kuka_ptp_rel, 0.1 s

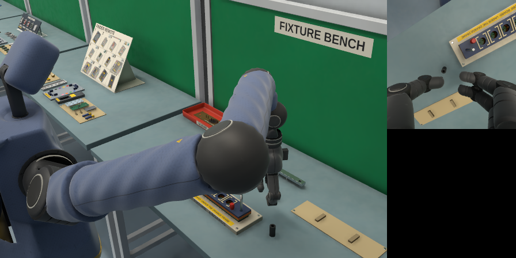R joints 145 54 -134 121 -78 27 83, 616 -386 132, -1 2 -100, 43 90 1, 29, tips 0 -26 159, 15 25 161, -15 25 160. Torso joints 466. Base. Camera -38 -1177 927, 41 77 -49, 87 -50 -5

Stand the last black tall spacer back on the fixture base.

PTP_REL {A1 -0.47, A2 0.62, A3 -0.20, A4 -0.26, A5 -0.21, A6 -0.87, A7 2.49}
